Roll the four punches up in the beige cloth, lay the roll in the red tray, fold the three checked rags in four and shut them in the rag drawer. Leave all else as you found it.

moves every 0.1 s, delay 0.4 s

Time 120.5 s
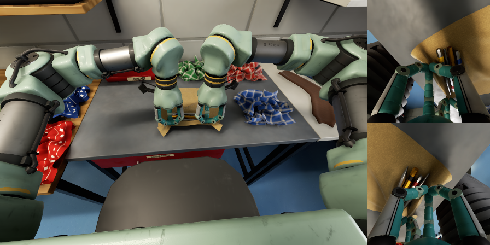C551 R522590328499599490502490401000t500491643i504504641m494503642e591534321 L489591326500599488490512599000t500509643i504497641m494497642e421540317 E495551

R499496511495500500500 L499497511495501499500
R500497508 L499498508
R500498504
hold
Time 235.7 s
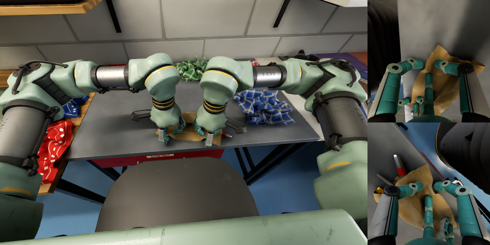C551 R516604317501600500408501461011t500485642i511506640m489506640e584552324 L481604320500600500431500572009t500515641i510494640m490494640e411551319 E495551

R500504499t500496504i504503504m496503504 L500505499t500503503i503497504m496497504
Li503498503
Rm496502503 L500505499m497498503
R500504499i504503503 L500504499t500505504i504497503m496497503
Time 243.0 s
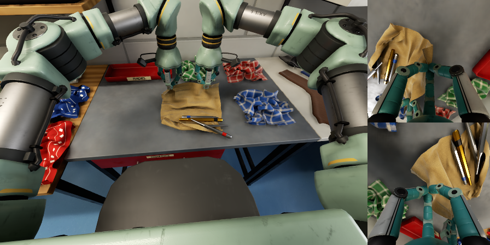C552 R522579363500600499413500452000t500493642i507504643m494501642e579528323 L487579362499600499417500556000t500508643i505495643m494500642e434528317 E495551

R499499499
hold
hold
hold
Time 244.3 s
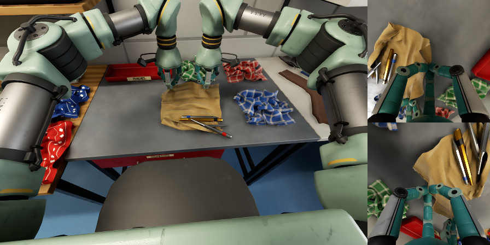C551 R522579363500600500413500452000t500493642i507504643m494501642e579528323 L487579363499600500417500556000t500508643i505495643m494500642e434528317 E495551

R500517518504499500500 L499517517504497500500
R500515515504499500500 L499515514504498500500
R500514513504499500500 L499514512504498500500
R500513510504499500500 L499513511504498500500
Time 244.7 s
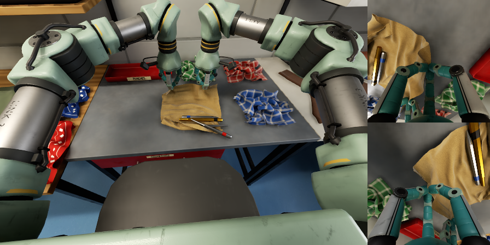C551 R522586371500600503413501451000t500493642i507504643m494501642e577532325 L487586370500600502415499553000t500508643i505495643m494500642e437533319 E495551

R500512509504499500500 L499511509504497500500
R500509508504499500500 L499510508504498500500
R500507508 L499508507503498500500
R499505507 L498505507
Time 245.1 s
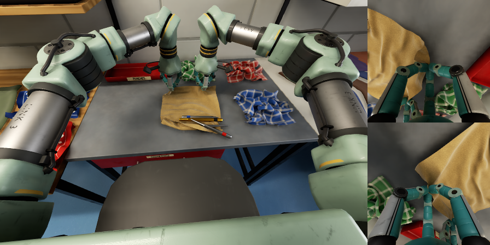C551 R522592376500600507414503450000t500493642i507504643m494501642e575536326 L487592375500600506414497551000t500508643i505495643m494500642e439537319 E495551

R499504507 L498503506
R499502506 L499502506
R500502506 L499502506
R500501505 L499502505
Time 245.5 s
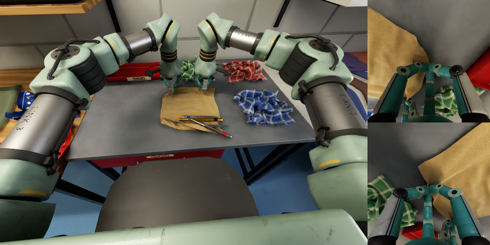C552 R522595379500599510414505449000t500493642i507504643m494501642e575538326 L487595378500599510413495548000t500508643i505495643m494500642e440539320 E495551

R500501505 L499501505
R499500505 L499501504
R499500504 L499500504
R499499503
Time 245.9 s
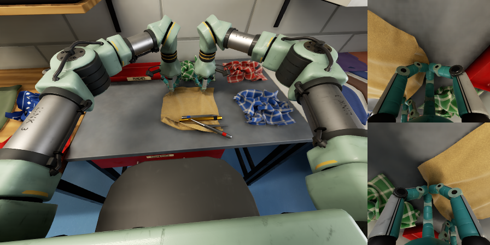C551 R522596382500599511414505449000t500493642i507504643m494501642e573539326 L487596381500599510412495548000t500508643i505495643m494500642e443540320 E495551

hold
Li475516477
Li476516478
Li477515479
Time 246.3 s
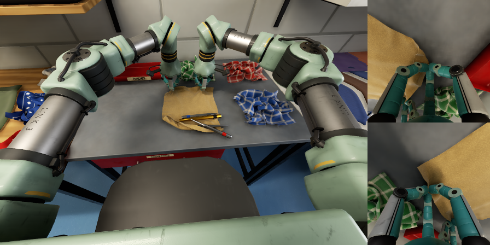C551 R522597384500599510414505449000t500493642i507504643m494501642e572539327 L486597383500599510412495548000t500508643i505495643m494500642e445540320 E495551

Li478514480
hold
Rt500514491i478488483m521491484 L499498499500500499500t500484490i483511485m524507484
R500498499499500500500t500502499i492496495m507499496 L498498499499500499500t500496498i496504497m510499496
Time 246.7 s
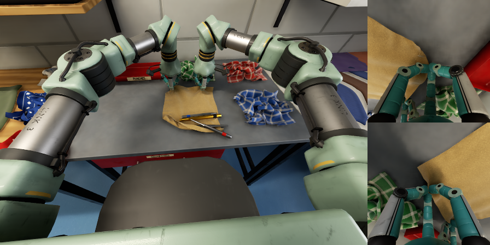C551 R522597384500599511414505449000t500493642i507504643m494501642e571539327 L487597383500599510412495548000t500507643i502497641m491502642e445540320 E495551

R501499500498500500500t500491503i506504502m493507503 L498499500498500499500t500509502i512495504m495491503
R500499500497500500500t500490504i508505503m491508504 L498499500497500500500t500509503i512495505m495490504
R501499500t500484504i513508503m485511504 L499499499497500500500t500515503i518492504m488485504
R500499499497499500500t500494502i507504503m492505503 L499498499497500500500t500506502i508496503m494493503
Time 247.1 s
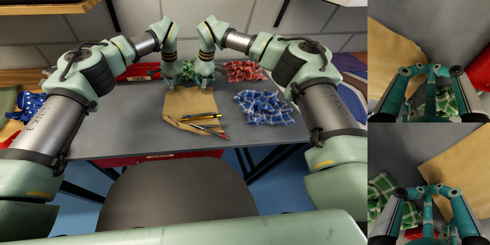C551 R522597384500599511414505449000t500492642i507504643m494501642e571539327 L486597383500599510412495548000t500508644i502497642m491502642e445540320 E495551

R501498499t500493500i507504501m492505501 Lt500508501i508495501m492494501
R500498499498500500500t500498500i502502500m498501500 L498498498498500500500t500502500i502499500m498499500
R501498499498500500500t500494500i505503500m495503500 L498499498498501500500t500507500i505496500m494497500
R501498499498500500500 L498499498498501500500
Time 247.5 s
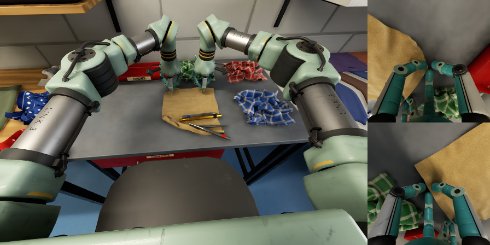C552 R522597384500600508414504449023t500479647i517510646m483510646e570539327 L486597384500600507412497548022t500520647i517491646m484491646e448540320 E495551

R501497498498499500500 L498498498498501500500
R501496497498499500500 L497496497
R501493496498498499500 L497492495498502500500
R502490495 L497489494
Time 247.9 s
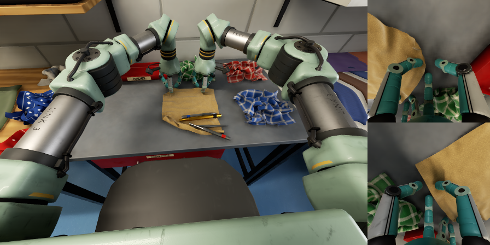C552 R523597384499600505414502448034t500474647i522513647m478513647e569539327 L486597384500600504413498549034t500525647i522488647m479487647e450540320 E495551

R502486494499497500500 L497486493498503500500
R502484492499496500500 L497484492499504500500
R503481492498495500500 L497482491499505500500
R503480492498495500500 L497481490499505500500
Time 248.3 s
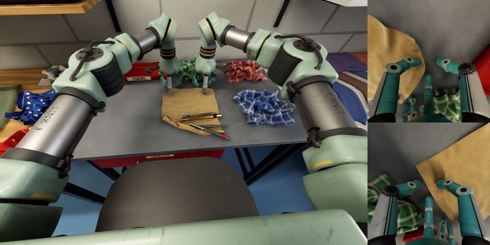C552 R523596384500600503415501447039t500472647i524514647m476514647e568537327 L485596383500600502413499550040t500528647i524486647m476486647e451539319 E495551

R502485493499496500500 L498484492499504500500
hold
L499496496
R499498498
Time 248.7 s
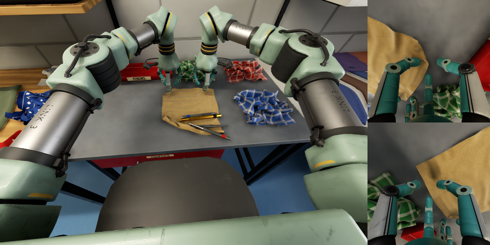C552 R524591382500600501418500443039t500472647i524514647m476514647e570534327 L485591381500600501416500554040t500528647i524486647m476486647e449535319 E495551

R499498499
hold
hold
hold
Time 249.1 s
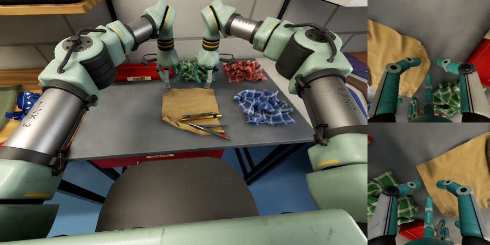C551 R525588381500600501419500441039t500472647i524514647m476514647e571533326 L484588380500600500417500556040t500528647i524486647m476486647e448534319 E495551

L499499497
hold
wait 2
R501497493500499500500 L502499493500503500500t500497500i498502500m502502500
R502496487 L504500488500505500500t500494498i493505497m506504497
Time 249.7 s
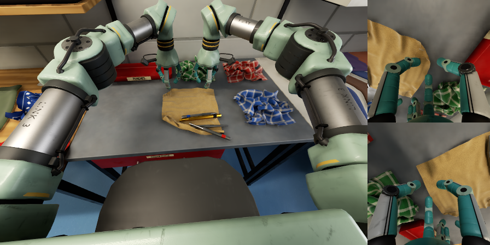C552 R524588381500600501419500441039t500472647i524514647m476514647e570532326 L484588380500600500417500556040t500528647i524486647m476486647e448534319 E495551

R504495482500498500500 L506500485500507500500t500496500i496503500m503502500
R504495479500498499500 L506501484500507500500t500494498i493504497m507504497
R504495478500497499500 L506502484500507500500t500487495i484509492m516509493
R504495477499497500500 L505502485500506500500t500496501i497502501m503501501
R504496476499496500500 L505503486500506499500m499499503
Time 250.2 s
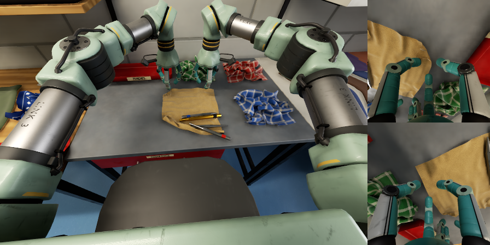C552 R525588379500600501420500441039t500472647i524514647m476514647e573532326 L485588378500600500419500559032t500524646i520488646m479488646e445534319 E495551

R504496475499496500500 L505503487500505499500t500501503i503498504m497498504
R503496474500496500500 L504503487500504500500t500498500
R503496473500496500500 L504503488500504500500t500492496i490505495m509505495
R503497472500495500500 L503504489t500497500i498501500m502502500
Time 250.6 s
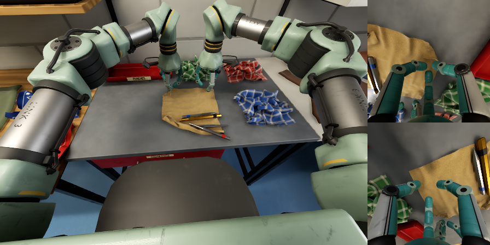C551 R526587372500600500422500438039t500472647i524514647m476514647e579531324 L487589374500600500424500565013t500516645i511494644m488493644e442534319 E495551

R504498472500495500500 L503504491t500497501i498501501m502502501e499509501
R504498470499495500500 L502505492500501500500
R504499468499494500500 L501506492t500497501i498501501m502501501
R505499464499493500500 L501507492t500494497i493504496m507504496
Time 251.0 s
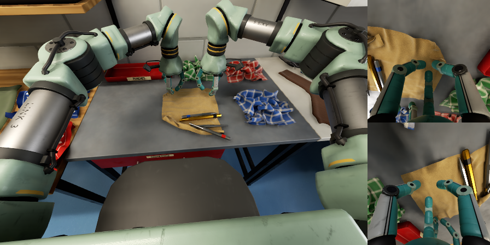C551 R528586364500600500424500434039t500472647i524514647m476514647e585531322 L489591370500600500427500569008t500513645i510494644m489493644e440535319 E495551

R505499462500492500500 L501508492t500488494i485509491m515509491
R505498461500492500500 L501509493t500496501i497502501m503502501
R504498462500491500500 L501508494t500499502
R503499465500492500500 L500507495t500497501i498501502m502500502
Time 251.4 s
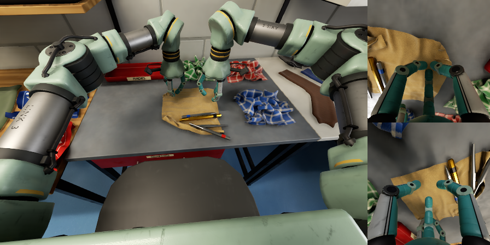C551 R529586354500600500429500430039t500472647i524514647m476514647e591531320 L490593368500600500428500570006t500511647i509494646m490494647e438537319 E495551

R502499469500493499500 L500505497t500496498i496502498m504502498
R501499473499494499500 L498503499t500494497i494504496m506503496
R501499477499494500500 L497501501t500494497
R500499479499494500500 L495499503m506503497
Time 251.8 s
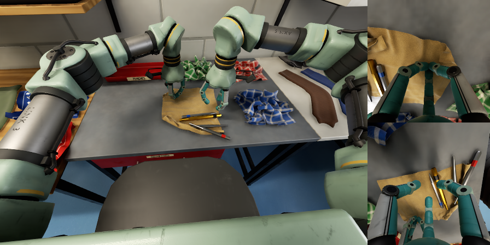C551 R531586342500600500436500423039t500472647i524514647m476514647e597531317 L490596366500600500428500569001t500508648i507496647m492496647e437539319 E495551

R500500480500495500500 L494499506t500490495i489507493m511506494
R500500481500495500500 L492498509t500480488i477514482m523513483
R500501482500495500500 L490498511t500472480i467519469m533519470
R500501483500495500500 L488498513t500472480i467520469m533519469
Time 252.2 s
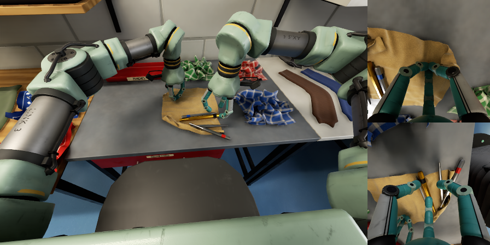C551 R531586334500600500442500419039t500472647i524514647m476514647e599531316 L490597366500600500428500569000t500507647i506496647m493496647e437540320 E495551

R500501484500495500500t500501500m501500500 L487499514
R500501485500496500500 L486499515
R499501485500496500500 L485499515
R499501486500496500500 L484498515
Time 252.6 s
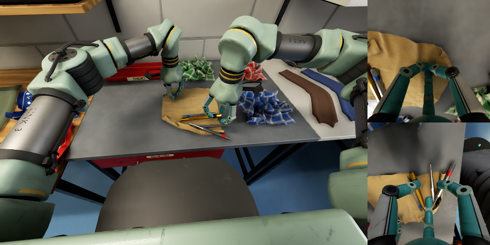C551 R532586328500600500446500416039t500472647i524514647m476514647e600532315 L487597370500600500428500569000t500505646i505496646m495497646e438540320 E495551

R499502487 L484498515
R500502488500497500500 L484498515
R500502489500497500500 L485499514
R500502490 L485499511
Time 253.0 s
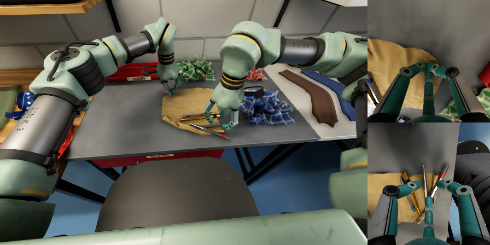C551 R532587323500600500451500413038t500473647i524514647m477514647e601533315 L483597375500600500428500569000t500505646i505496646m495497646e439539320 E495551

R500502491500498500500 L486499509
R499502493 L486499506
R499502494 L487498504m532519470
R499502495 L488497501t500480486i475515479m525515479
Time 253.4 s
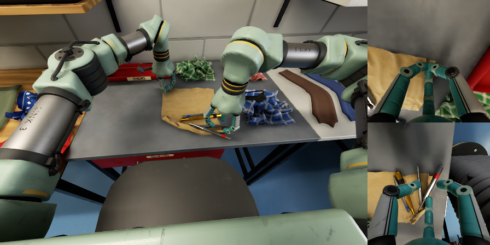C551 R532588320500600500454500411038t500473647i524514647m477514647e602533315 L478597380500600500428500569000t500505646i505496646m495497646e441539320 E495551

R499502495 L489494498t500494495i491506493m510506493
R499502496 L490490494t500505500i504499500m497498500
R499503496 L491486492t500505500i505498500m496497500
R499503497 L491483490t500507500i506496500m494496500
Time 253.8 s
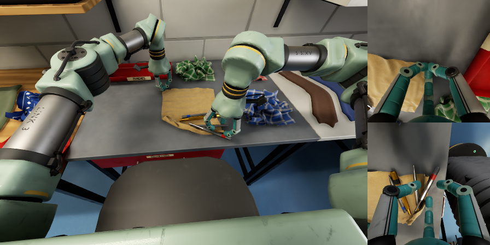C551 R532589318500600500455500411038t500473647i524514647m477514647e602534315 L474597383500600500428500570000t500505646i505496646m495497646e441539320 E495551

R500503497 L491481488
R500503497 L491479486t500505501i505497501m495497501
R500502498 L492479486t500502501i503499501m498499501
R499501498 L494484489t500501500
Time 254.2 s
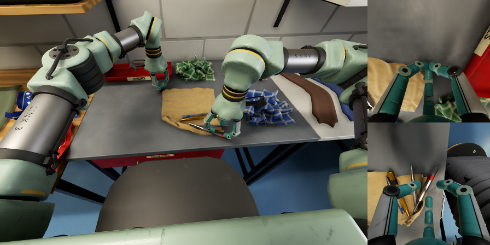C551 R532590317500600500455500411038t500473647i524514647m477514647e602535315 L471594382500600500428500570004t500510646i508495646m492495646e436537319 E495551

R499500499
hold
hold
hold
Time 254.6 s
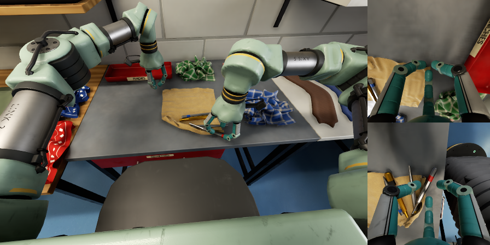C551 R532592316500600500455500411038t500473647i524514647m477514647e602536315 L468588378500600500428500569015t500516647i513492647m487492647e430533318 E495551

hold
hold
L500498499
hold
hold
